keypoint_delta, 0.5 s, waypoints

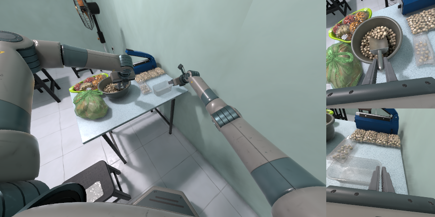R 60 540 783, -46 60 65, 82 0 58, 7. L -286 473 634, -40 82 41, 84 14 53, 21. Camera 603, 0 74 67, 100 0 0

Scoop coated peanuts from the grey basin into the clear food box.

R500500500500500500500500500 L472515443482455542514460569
